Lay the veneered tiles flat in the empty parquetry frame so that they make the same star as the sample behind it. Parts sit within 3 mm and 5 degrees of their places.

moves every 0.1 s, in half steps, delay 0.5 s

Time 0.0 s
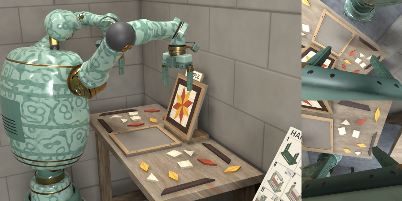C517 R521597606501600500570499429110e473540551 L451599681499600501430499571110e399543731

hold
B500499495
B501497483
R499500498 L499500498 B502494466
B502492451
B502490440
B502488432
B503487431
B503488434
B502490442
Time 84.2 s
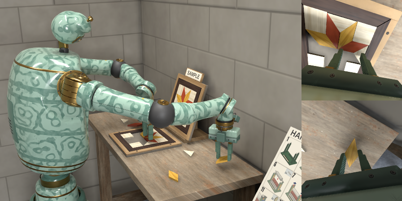C517 R558666596501600500590499457034e502605551 L487669659500600500543500410048e453601720

R409498569501474502500 L483498561500494500500
R409498569501474502500e509498527 L481500563500494500500
R409498569501474502500 L483500563502494499500
R409500569501474502500 L483500561502494499500
R409500569500474500500 L483500561500494500500
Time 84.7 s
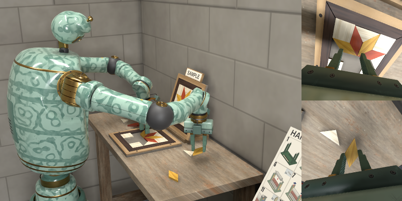C517 R537666612501600500597499477034e502606549 L483668674500600500547500412048e445600734

R411498568500474500500 L483498563501494502500
R409500567501472502500 L483498563500494500500
R411500566501474502500 L483500561500494500500
R416504563500474500500 L483502561500494500500
R424508557500474500500 L483506561500494500500
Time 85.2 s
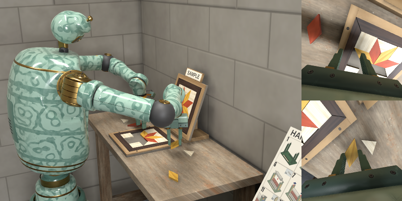C517 R514666630500600500600500500034e504607559 L479669690500600500552500415048e434598746

R438514547500474500500 L484508558500494500500
R457514534501478502500 L485510549503494501500
R473510520501482502500 L488510538503496501500
R484506510502486499500 L492508526500496500500
R491502505502492499500 L495504516
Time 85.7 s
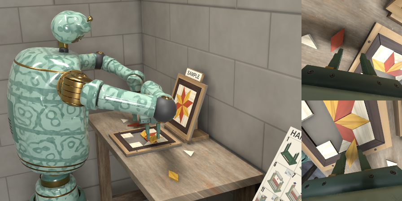C517 R492667647500600500597500525034e506609577 L475669707500600500557499418048e422597755

hold
hold
hold
hold
hold
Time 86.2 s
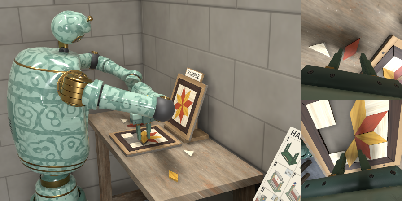C517 R485670652500600500592500539034e505611583 L472671716500600500560500420048e416598758

R499504503 L500510500
R497508503498502501500 L500522500
R497508503 L498524501501502502500
R497506503 L498516501
R498506501 L500510500
R499506498 L500506500
R501504497
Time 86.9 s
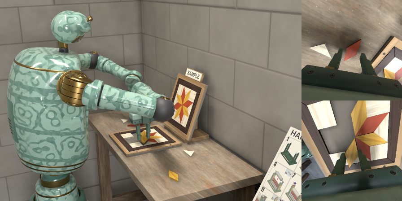C517 R485670653500600500592500539034e504612584 L472673716500600500560500420048e416599758

R502502495
hold
R499500498
hold
hold
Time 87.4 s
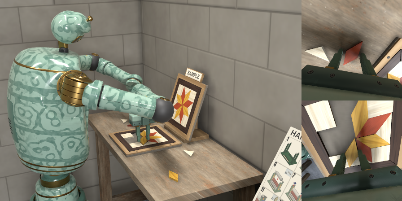C517 R485672653500600499592501538034e504613584 L472677716499600500559501419048e417600757

hold
R500500500499500498515 L499500498500500500460
R500500500499500498508 L500500500500500500460
L500500500500500500460
L500498500499500498490
R499494498 L499492498499500498490
R499484498 L497480499500500500490
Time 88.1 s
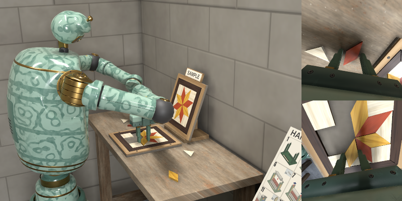C517 R485673653500600499592501538034e504613584 L472677716499600500559501419048e417600757

R507480496500500500506 L499470490500496500500
R521484488 L499468473500490500500
R539488478e504500467 L502468451500484500500
R553490469 L504466431501480502500
R562492464 L505472414501478502500
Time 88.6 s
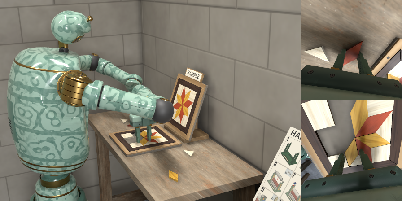C517 R485672652500600499592500538042e504612584 L472676716500600500559500419034e416600758

R570494464502498499500 L504484401500478500500
R575496460 L506494392500478500500
R577498459 L505498391498480501500
R575498460500500500500 L506500392498480501500
R575500460 L504502393499478498500
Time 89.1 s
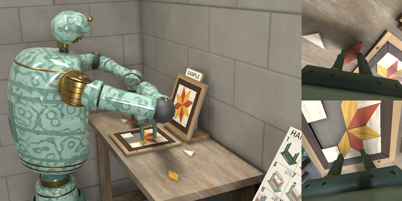C517 R494668648500600499592500538048e505611576 L473668705500600500569500427034e424598754

R575502460 L504506399499478498500
R575504460 L503510410497478499500
R567506462 L503512429498480501500
R561510467 L501514447500482500500
R549510475 L501510466499484498500
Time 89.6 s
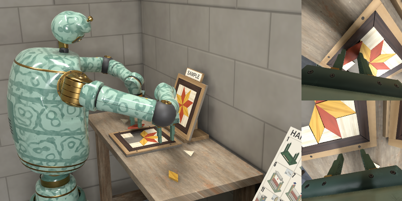C517 R514668637500600500592500539048e505610565 L475666677499600500582501442034e441603738

R532508483 L500506481499488498500
R518504490499498498500 L499502492500494500500
R507502496 L499502496500498500500
R502500499500500500500
R498500501
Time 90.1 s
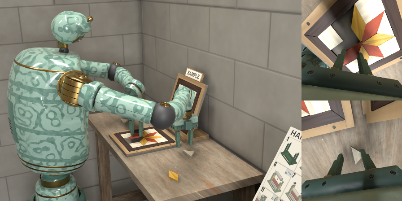C517 R532670627499600500592501539048e504611561 L475669658500600500591501458034e449609725

hold
hold
hold
R500510500 L497502503
R500520500500502500500 L496506506
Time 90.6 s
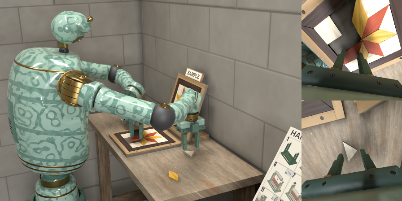C517 R535671625500600500592500540048e504611561 L476670656500600500593500462034e449610724

R498522501 L496508506
R500516500 L499506503
R497510499 L500506500
R497506499 L499506498
R500502500 L501506496
L502502495
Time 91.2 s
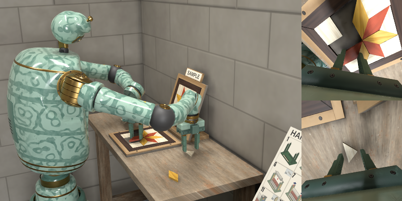C517 R535674625500600500592500539048e503613562 L475671657500600500593500462034e449610725

hold
hold
L499500498
hold
hold
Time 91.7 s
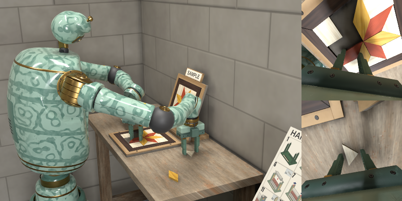C517 R535676625500600500592500539048e503614562 L475673657500600500593500462034e449611724

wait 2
R497500499500500500460 L498498501502500499515
R497500499500500500460 L498498501502500499508
R500498500500500500466
R500498500 L500500500
R500492500 L500496500
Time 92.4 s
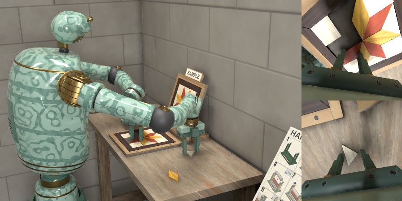C517 R535676625500600500592500539048e503614562 L475673656500600500593500462034e449611724

R498480501 L500486500
R493472504499506498500 L501480510500506500506
R485474511500516500500 L503484528500518500500
R475476521500526500500 L504488549498528501500
R467474532500532500500 L508490567500534500500
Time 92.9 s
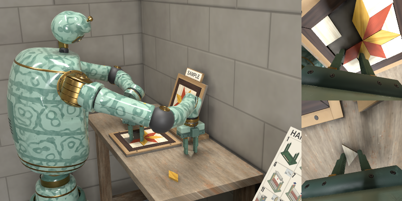C517 R535676625500600500592500539033e503613562 L475673656500600501593500462042e449611723

R457474540500534500500 L511492581500536500500
R452478544500536500500 L512494591500538500500
R448486547500536500500 L513496595500536500500
R447494550501536502500 L514498597502536499500
R447498550501536502500 L513500595502536499500
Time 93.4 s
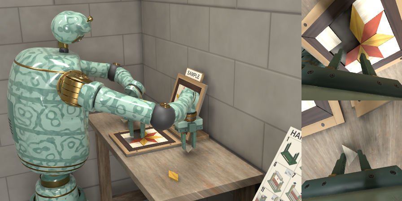C517 R532670628500600500597500526033e504610563 L477669664500600500586500449048e446606731

R445498550500536500500 L513498595502538499500
R445498550500536500500 L513498595500538500500
R445498550500536500500 L512498597500538500500
R447500548501536502500 L512498597502536499500
R447498548500536500500 L513498595502536499500
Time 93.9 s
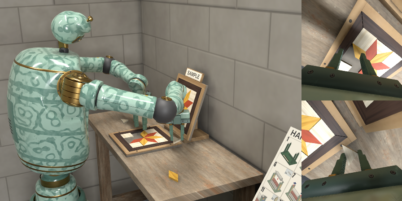C517 R519666641500600500600500493033e506607571 L480669688500600500565500424048e435600745

R447498550502536499500 L513498595502538499500
R445498550502536499500 L513498595500538500500
R447498550500536500500e491500554 L513498595500536500500
R447498550501536502500e487500555 L513500595502536499500
R445502550501536502500 L514500597502538499500
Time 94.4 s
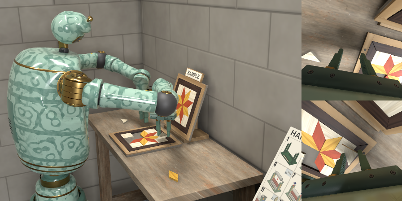C517 R505666654500600500592500461033e506604584 L484668713500600500535500406048e425595754

R445504548502534499500 L513498595502538499500
R450510545500534500500 L511498595502538499500
R455510541500536500500 L513500595502538499500
R465510533502534499500 L513506587502536499500
R474510524502532499500 L509510577502532499500
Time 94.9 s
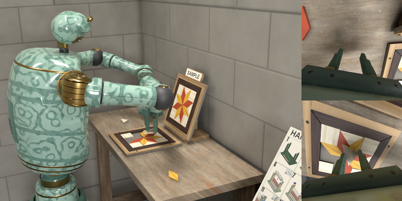C517 R492666668500600500574500433033e504603599 L487669738500600500502500400048e420593757

R484508514500526500500 L508510561502526499500
R490504508500518500500 L506510542502520499500
R495500504502510499500 L503508522502512499500
L501502508502506499500
hold
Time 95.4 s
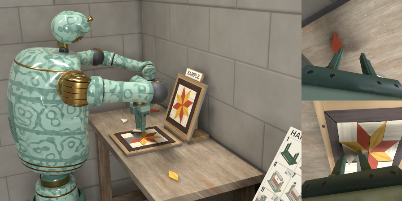C517 R480669678500600500550500413033e499603611 L491670762500600500469499405048e422594755

L499498498500500500500
hold
hold
hold
hold
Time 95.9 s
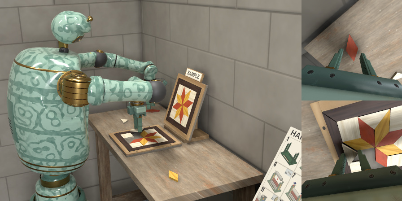C517 R478670680500600500539500408033e498602612 L492671770500600500457500410048e424595754

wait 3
R499502498500502500500 L502512499
R499506498 L504522499
R500508500501502502500 L504524499
R498506501 L502516499
R497506499 L500510500
R497508499 L497506499
R500506500
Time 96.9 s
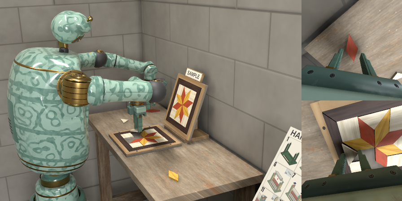C517 R478670680500600500539500408033e498603612 L492673770500600500457500410048e426597753

hold
R500500500 L500498500
hold
hold
hold
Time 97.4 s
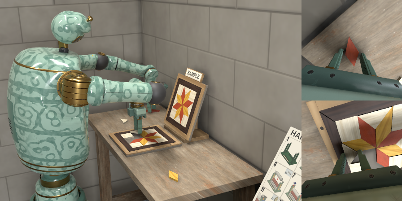C517 R478672680499600500538501408033e498604612 L493677770500600500457500410048e426599752

hold
R500498500500500500514 L500498500500500500460
R500500500500500500508 L500498500500500500460
L499500498500500500460
L497500499500500500490
R497494499 L497492499500500500490
R497486499 L500480500500500500490
R504480488499496498506 L499470490500504500500
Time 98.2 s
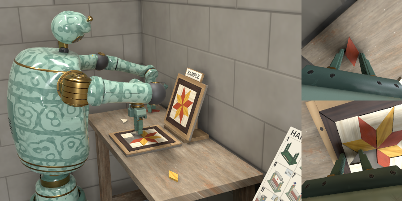C517 R478673680499600500538501408046e498604612 L493677770500600500457500410034e426599752

R510482467500486500500 L492466471500510500500
R519486443500478500500 L489464449500514500500
R525486424500472500500 L486464429501518502500
R530490409500470500500e529502410 L484472410499520503500
R534496400498470501500e525506399 L482484396498520501500
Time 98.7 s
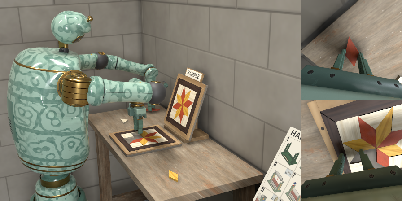C517 R479670680500600500539500408048e499603611 L493674769500600500456500410034e426597753

R536500395498468501500e518506392 L480494391498520501500
R537500392498468501500e512504386 L478498387498520501500
R537500392498470501500 L478500387498520501500
R537500390498470501500 L478500387498520501500
R537500390498468501500 L478500387500520500500e526492485
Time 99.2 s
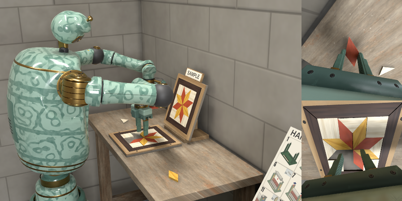C517 R485668660500600501560501420047e506602591 L489666750500600500443500418034e420590757

R535500393498468501500 L478500387500520500500
R535500393497470499500 L479500389498520501500
R537500392499470498500 L479500389498520501500
R535500393500470500500 L479500389500520500500
R535500393498468501500 L479500389500520500500
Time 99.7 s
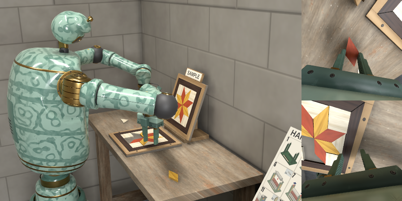C517 R495668631500600501580501440047e506603561 L484666721500600500429500430034e423589755

R537502392498468501500 L479504395498520501500
R536502395498470501500 L481510407498520501500
R534506402500472500500 L485514425498520501500
R530510414499474498500 L490514446500518500500
R523512431499478498500 L493512467500514500500
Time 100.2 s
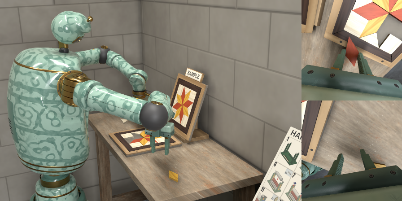C517 R505668603500600501594500465047e494601533 L478667692500600501417501444034e435589746

R514512453498482501500 L495508480500510500500
R509508471500490500500 L497502491500506500500
L499500498
R501498497499500498500
R498498501
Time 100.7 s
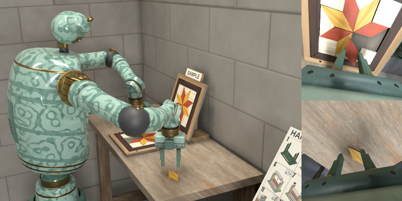C517 R513670579500600501599500489047e481598517 L475670674500600500409500458034e444592736

hold
hold
hold
hold
hold
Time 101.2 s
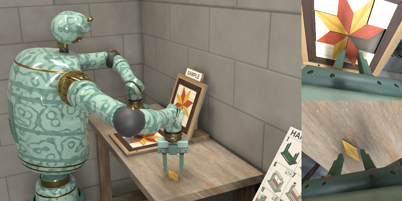C517 R514671575500600500600500494047e479597516 L475670673500600500408500461034e445592735

L498500501
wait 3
R500510500 L497502499498500501500
R500520500 L497506499
R498522501 L497508499
R498518501 L500508500
R498512501 L500506500
R500506500 L500506500
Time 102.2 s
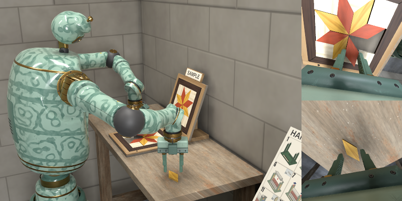C517 R514672575500600500600500494047e479597516 L475671673500600500408500461034e445593736

R500502500 L500504500
L501502502
hold
L498500501
hold
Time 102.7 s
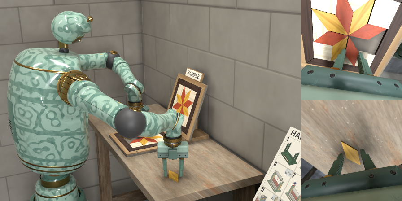C517 R514676576500600500600500494047e480599516 L475673673499600500408499461034e445594735

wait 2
R498498501500500500460 L500500500500500500514
R498498501500500500460 L500500500500500500508
R499500498500500500466
R499500498
R500492500 L497494499
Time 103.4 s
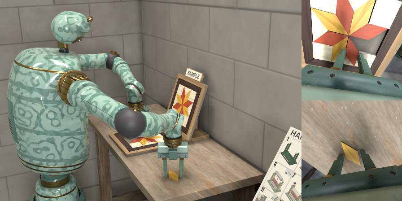C517 R514676576500600500600500494047e480599516 L475673674499600500408499461034e445594736

R498480501 L497486499
R494470508500494500500 L498482507500500500506
R488468525500484500500 L496484518
R478468548500476500500 L489490531500502500500
R470468567500470500500 L485492543
